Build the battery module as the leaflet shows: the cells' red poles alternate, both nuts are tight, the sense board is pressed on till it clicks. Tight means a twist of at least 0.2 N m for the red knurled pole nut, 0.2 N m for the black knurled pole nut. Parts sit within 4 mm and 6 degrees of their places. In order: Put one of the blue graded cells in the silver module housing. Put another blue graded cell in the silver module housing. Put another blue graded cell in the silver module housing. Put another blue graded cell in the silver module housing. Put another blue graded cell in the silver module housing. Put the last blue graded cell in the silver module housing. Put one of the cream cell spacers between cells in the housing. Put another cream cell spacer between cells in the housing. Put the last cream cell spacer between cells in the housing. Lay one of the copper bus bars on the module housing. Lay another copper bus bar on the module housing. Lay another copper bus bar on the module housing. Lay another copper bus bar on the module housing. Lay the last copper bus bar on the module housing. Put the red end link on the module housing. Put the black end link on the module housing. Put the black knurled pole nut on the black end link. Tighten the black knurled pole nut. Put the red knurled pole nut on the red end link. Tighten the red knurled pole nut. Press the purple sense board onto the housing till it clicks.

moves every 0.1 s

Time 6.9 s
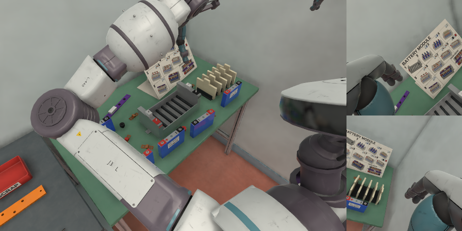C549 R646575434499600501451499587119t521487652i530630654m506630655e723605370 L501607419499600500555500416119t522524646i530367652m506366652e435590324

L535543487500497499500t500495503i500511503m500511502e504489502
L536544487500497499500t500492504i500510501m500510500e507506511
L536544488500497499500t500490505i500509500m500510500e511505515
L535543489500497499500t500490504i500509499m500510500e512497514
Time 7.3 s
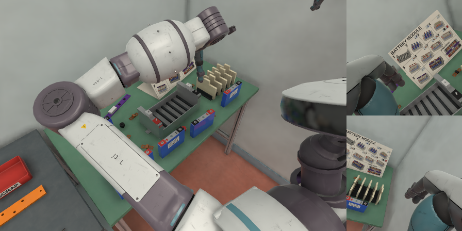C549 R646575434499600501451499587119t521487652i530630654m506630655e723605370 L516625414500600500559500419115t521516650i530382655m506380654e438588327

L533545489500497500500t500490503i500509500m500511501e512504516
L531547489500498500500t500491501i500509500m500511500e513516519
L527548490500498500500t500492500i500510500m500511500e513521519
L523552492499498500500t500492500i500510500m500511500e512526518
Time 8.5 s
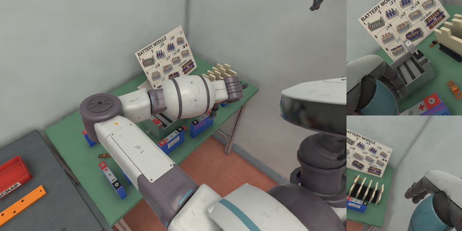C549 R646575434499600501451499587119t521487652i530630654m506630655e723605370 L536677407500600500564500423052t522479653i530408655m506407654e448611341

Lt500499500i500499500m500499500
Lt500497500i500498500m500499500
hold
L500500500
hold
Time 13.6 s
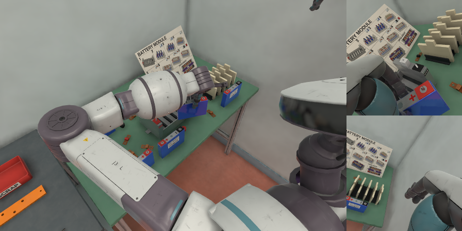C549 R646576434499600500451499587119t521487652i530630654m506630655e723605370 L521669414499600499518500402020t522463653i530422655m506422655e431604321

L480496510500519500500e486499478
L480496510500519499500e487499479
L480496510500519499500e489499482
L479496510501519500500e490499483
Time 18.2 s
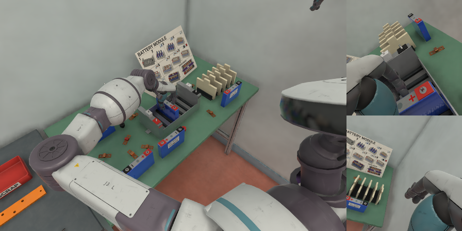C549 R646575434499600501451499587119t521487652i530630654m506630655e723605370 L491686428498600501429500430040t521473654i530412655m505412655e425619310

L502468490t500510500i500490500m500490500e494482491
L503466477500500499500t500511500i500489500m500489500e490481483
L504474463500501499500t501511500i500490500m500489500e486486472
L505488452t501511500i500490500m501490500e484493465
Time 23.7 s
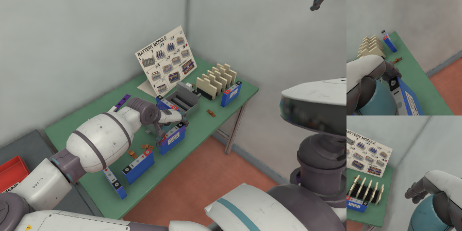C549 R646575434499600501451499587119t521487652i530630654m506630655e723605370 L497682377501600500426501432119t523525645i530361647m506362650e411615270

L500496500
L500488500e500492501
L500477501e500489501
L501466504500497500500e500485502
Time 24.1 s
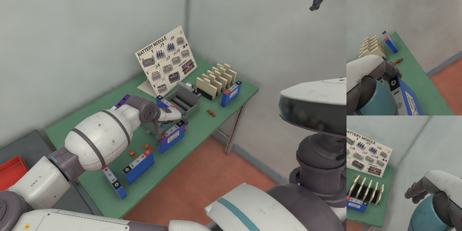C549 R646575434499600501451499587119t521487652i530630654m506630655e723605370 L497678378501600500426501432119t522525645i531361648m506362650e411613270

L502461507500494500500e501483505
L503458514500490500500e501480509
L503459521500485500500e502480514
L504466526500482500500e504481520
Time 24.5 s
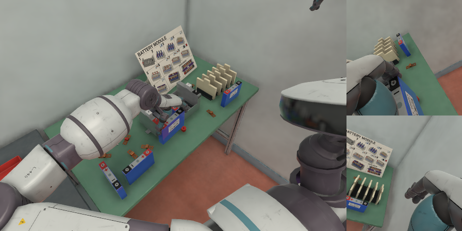C549 R646575434500600501451499587119t521487652i530630654m506630655e723605370 L497663383501600500437500422119t522525645i531361648m507362650e412606273

L504474528500481501500e504484522
L504481528501481501500e506487524
L504487528501481501500e507490526
L505490528501481500500e508491527
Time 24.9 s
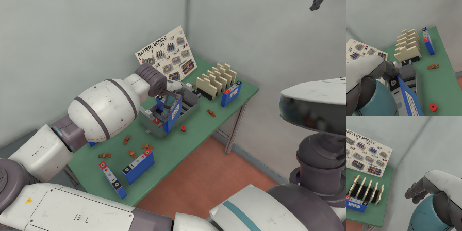C549 R646575434500600501451499587119t521487652i530630654m506630655e723605370 L499655395501600500460500408119t522525645i531361648m507362650e414600283

L504494527501481500500e508492526
L504495528501481501500e510493529
L504496528501480501500e511493530
L504497528501480501500e513495532
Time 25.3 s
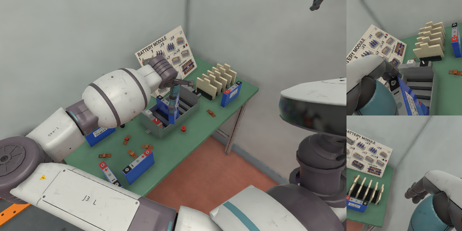C549 R646575434500600501451499587119t521487652i530630654m506630655e723605370 L500654407501600500488500401119t522525645i531361648m507362650e418598296

L504497527501481501500e514493531
L505498527501481501500
L505497528501481502500
L504498528500481502500
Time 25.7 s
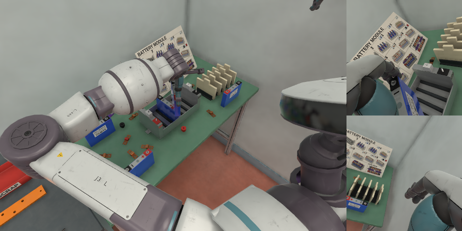C549 R646575434500600501451499587119t521487652i530630654m506630655e723605370 L502654419500600500516500401119t522525645i531361648m507362650e424596309

L504497528500481501500
L504498527500481501500e522496534
L505500527501481501500t498479506m500513503e524495534
L504504527501481502500e525498534
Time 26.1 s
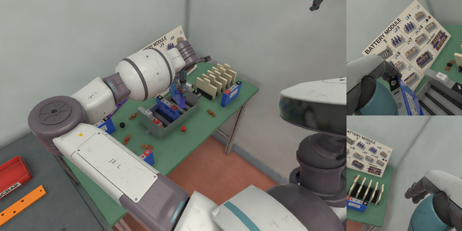C549 R646576434500600500451499587119t521487652i530630654m506630655e723605370 L503654430500600500542500409119t521525645i531361648m506361650e433595323

L504508528500481502500e527500534
L504519526500481501500e527508533
L503524525500483501500e525511529
L502534516500488501500e518516521
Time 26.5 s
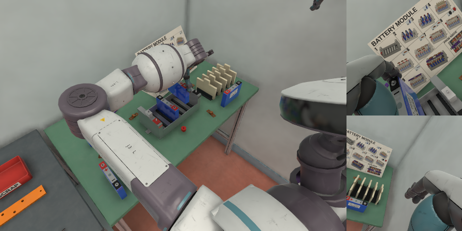C549 R646576434500600500451499587119t521487652i530630654m506630655e723605370 L505662441499600499565500424119t521525645i530361648m507362650e444598336

L501531509500493501500e511517513
L501524503e505513506
L500517500e502511503
L499506499e500503500
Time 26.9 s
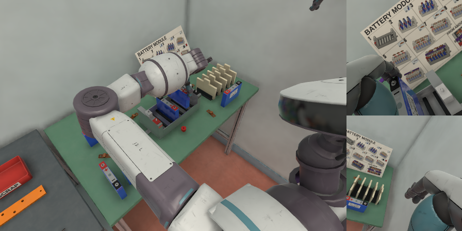C549 R646575434500600501451499587119t521487652i530630654m506630655e723605370 L505673444499600499569500428119t521525645i530361648m506362650e447604340

Le500501500
hold
L501497499t500479506
hold
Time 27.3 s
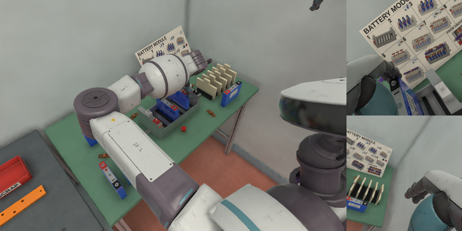C549 R646576434499600501451499587119t521487652i530630654m506630655e723605370 L505674444498600499569501428119t521525645i530361648m506362650e447604340

hold
hold
L500496499
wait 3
L502501500501499501500
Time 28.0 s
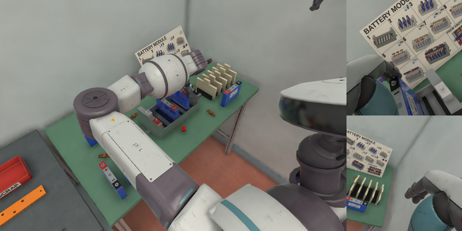C549 R646576434499600501451499587119t521487652i530630654m506630655e723605370 L505674444498600499569501428119t522525645i530361648m506362650e447604340

L502507501
L502515500e503507503
L501519500e502509502
L501520499e502510502
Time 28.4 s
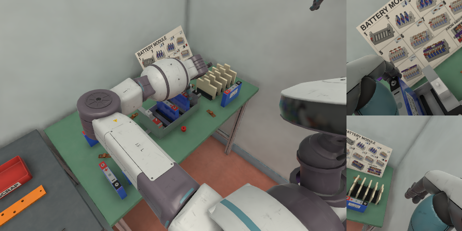C549 R646575434499600501451499587119t521487652i530630654m506630655e723605370 L505680444498600500570502429119t522525645i530361648m506362650e448607341

L500517499e501510501
L500511500e501507501
L501508499e501505501
Le501502501
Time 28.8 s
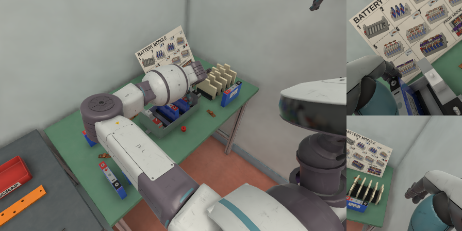C549 R646576434499600500451499587119t521487652i530630654m506630655e723605370 L505687444498600500570502428119t522525645i530361648m506362651e448611341

hold
L500498500
hold
L500500499t503483506i499513505m500510502
Lt498495502i500504502m500503501
L500499499t499500500i500500499m500499500
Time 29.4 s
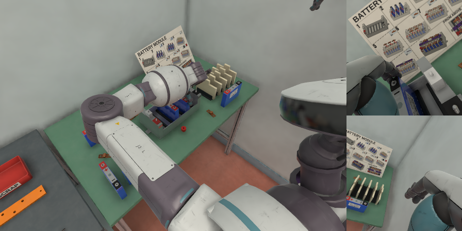C549 R646575434499600501451499587119t521487652i530630654m506630655e723605370 L505688444498600500570502428119t523526645i530360648m506361651e448611341

Lt499500499
Lt498501499i500500499m500500499
Lt499501499m500500499
Lt503503497i500497498m500497497
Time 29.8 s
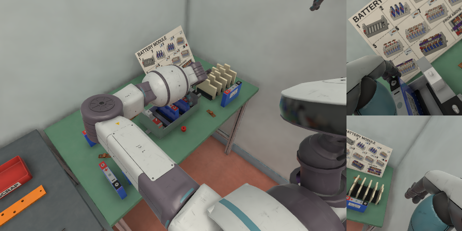C549 R646576434499600501451499587119t521487652i530630654m506630655e723605370 L505687444498600500570502429119t522528644i531358646m506359649e448611341

Lt499506496i500493495m500493493
L500500500t498510493i499490492m500488490
Lt498505497i499494495m499492493
Lt499501499
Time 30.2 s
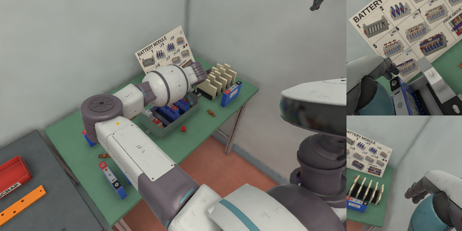C549 R646575434499600501451499587119t521487652i530630654m506630655e723605370 L505687444498600500570502428119t521537638i530349639m506349640e448611341

Lt500499501
L500498500t500501499i500499499m500499499
L501488500t500501499
L504477501500502500500m500499500e500486500
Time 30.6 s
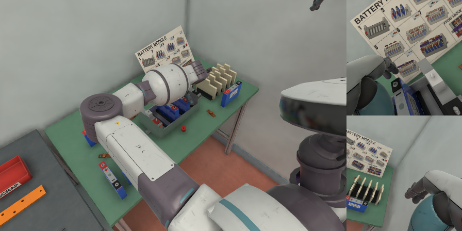C549 R646575434499600501451499587119t521487652i530630654m506630655e723605370 L506684444498600500570502428119t522537638i530349638m506348639e448611341

L520476504500512500500e502484502
L538483507500522500500e507489506
L550490510500528500500e510495509
L552493512500530499500e511497510
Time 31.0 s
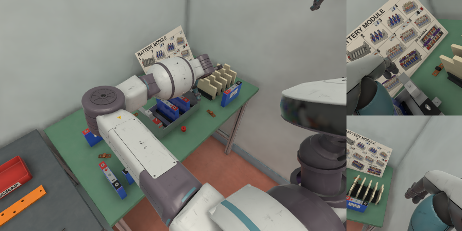C549 R646575434500600501451499587119t521487652i530630654m506630655e723605370 L521677447497600501544502410119t522537638i530348638m506347639e450606343

L553498511499531499500e513501511
L552497511500531499500e512502510
L553496511500531498500e514502511
L553498510500531498500e517504513
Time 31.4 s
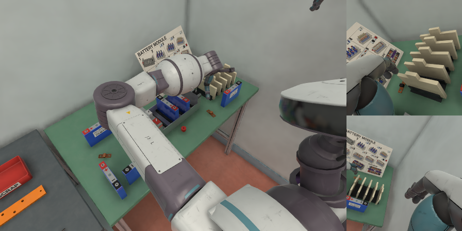C549 R646575434500600501451499587119t521487652i530630654m506630655e723605370 L543677452498600500501500400119t522537638i530348638m506347639e457606348

L554495512500531498500e521503515
L554497511500531499500e525505517
L553498511500531499500e527508518
L553497511500531498500e530510518
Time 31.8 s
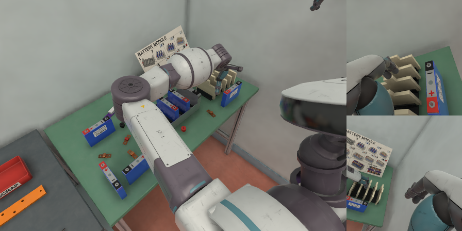C549 R646576434500600501451499587119t521487652i530630654m506630655e723605370 L565675456499600500458500409119t522537638i530348638m506347639e467607356

L552499511500530498500e534515519
L549499511500528499500e538517519
L536509507500521499500e530520514
L520514505500512499500e517517507
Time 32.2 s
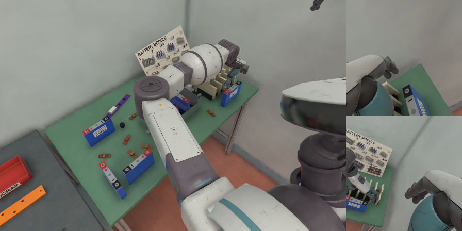C549 R646575434500600501451499587119t521487652i530630654m506630655e723605370 L583677460500600500429499430119t522537638i530348638m506347639e482613363

L506513502
L501505500500501499500
hold
hold
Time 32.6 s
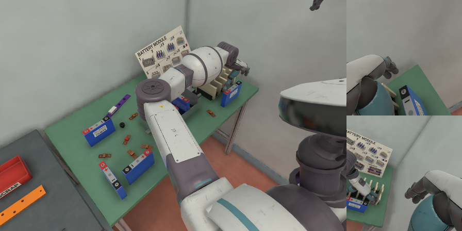C549 R646575434499600501451499587119t521487652i530630654m506630655e723605370 L583679460500600500427500431119t522537638i530348638m506347639e483616364

hold
hold
L500501501
L500502501
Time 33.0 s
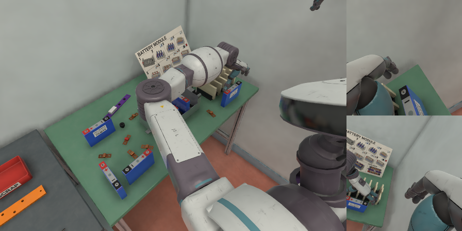C549 R646575434499600501451499587119t521487652i530630654m506630655e723605370 L584679460500600500428500431119t522537638i530348638m506347639e483616364

hold
hold
hold
L500508499
L500516498
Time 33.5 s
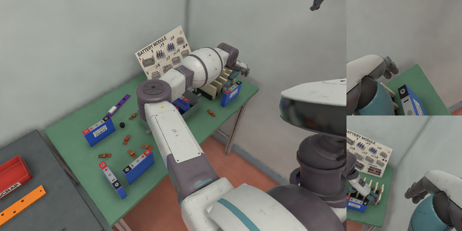C549 R646575434499600501451499587119t521487652i530630654m506630655e723605370 L584681460500600500428500431119t522537638i530348638m506347639e483617364

L500523498
L500523499e501517498
L500520500e502520498
L500514500e502519498
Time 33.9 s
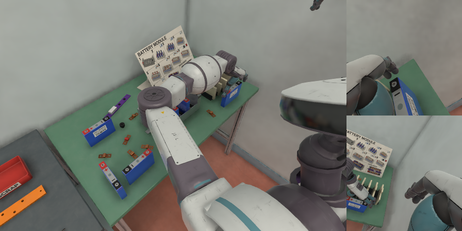C549 R646575434499600501451499587119t521487652i530630654m506630655e723605370 L584690460501600500428500431119t522537638i530348638m506347639e484624363

L500507500500499500500e501512499
hold
hold
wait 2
Lt500499501i500501501m500502501
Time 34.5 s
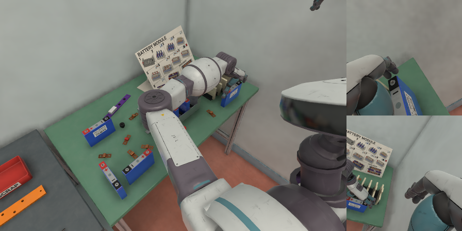C549 R646575434499600501451499587119t521487652i530630654m506630655e723605370 L584691460501600499428500430119t522537638i530348638m506347639e484627363

Lt500494504i500504504m500506505
Lt500491506i500508507m500509507
Lt500489507i500510508m500510508
Lt500497503i500511507m500511507
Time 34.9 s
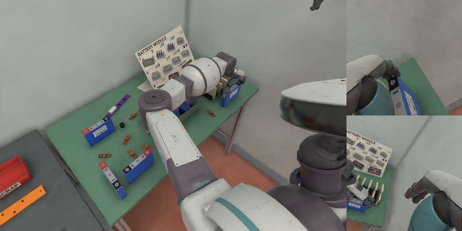C549 R646575434499600501451499587119t521487652i530630654m506630655e723605370 L584691460500600499428500430119t521530643i530357646m506358648e484627363

Lt500506496i500511507m500511507
Lt500502498i500504502m500501500
Lt500489504i500508502m500501498
Lt500479509i500514503m500506499
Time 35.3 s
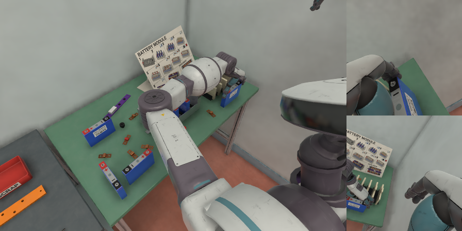C549 R646575434499600501451499587119t521487652i530630654m506630655e723605370 L584691460501600500428500430119t522530643i530362648m506362649e484627363

Lt500479509i500517504m500508501
L500501500t500480508i499522507m500512504
Lt501477507m500512504
hold
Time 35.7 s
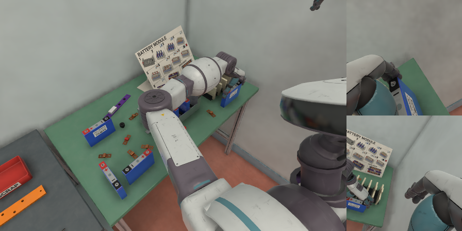C549 R646575434499600501451499587119t521487652i530630654m506630655e723605370 L584691460501600500428500431119t522528645i530363649m506363650e484627363

Lt500477507
hold
hold
L500493500
L500485500t499479506i499523506
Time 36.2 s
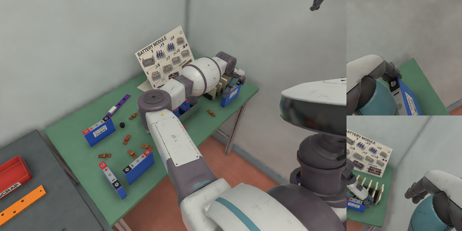C549 R646576434499600501451499587119t521487652i530630654m506630655e723605370 L584690460501600500428500431119t523527645i530362649m506363651e484627363

L500477500
L501474500
L501479499
hold
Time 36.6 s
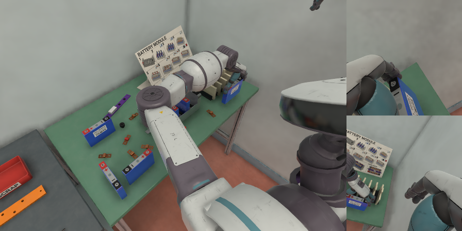C549 R646575434499600501451499587119t521487652i530630654m506630655e723605370 L584682460501600500428500431119t523527645i530362649m506363651e483623363

hold
Lt497480506i500524507
hold
L500496499
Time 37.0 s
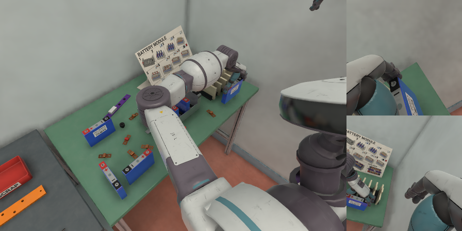C549 R646576434499600500451499587119t521487652i530630654m506630655e723605370 L584683460501600499428500430119t522527645i530362649m506363651e483623363

L500495498
L500495498
hold
Lt498481505i499525506
hold
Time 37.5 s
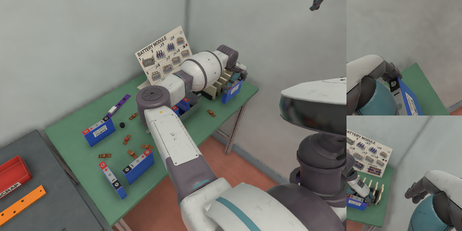C549 R646576434499600501451499587119t521487652i530630654m506630655e723605370 L584682460501600499428500430119t522527645i530362649m506363651e483623363

L500496499
L500492499t497482505i499524506
L499483499e499489501
L498473499e496481500
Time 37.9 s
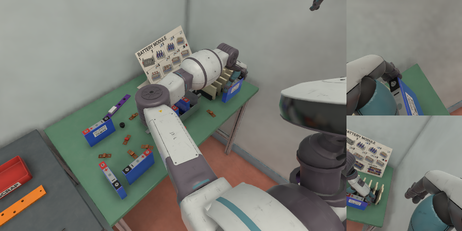C549 R646576434499600500451499587119t521487652i530630654m506630655e723605370 L583679459501600499428500430119t522527645i530362649m506363651e483621363

L495462497500498500500
L489457494500495500500
L481453491500492500500
L471456488500488500500e473470487
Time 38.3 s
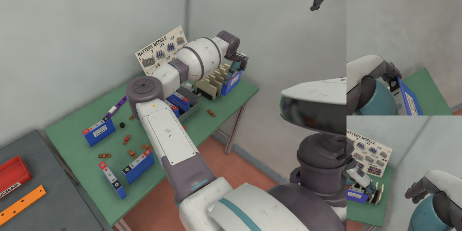C549 R646576434499600500451499587119t521487652i530630654m506630655e723605370 L578662457501600500434500425119t522527645i530362649m506363651e477612361

L463462484500485500500e467470482
L457471483500482500500t497483505i500525507m501512502e462474477
L454482481500481500500e463481476
L453488481499481501500e465485475
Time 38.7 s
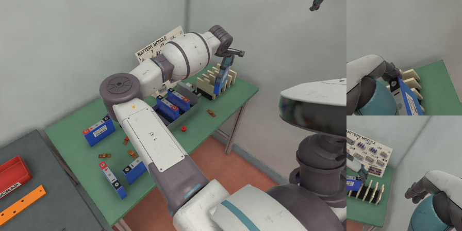C549 R646576434499600500451499587119t521487652i530630654m506630655e723605370 L560653450501600501456501410119t522527645i531362649m507363651e462602352

L453490481499481501500t497484505i499527507e467487474
L454493480499481500500e469489474
L454493481500480500500e472487474
L454493481500480501500e474488474
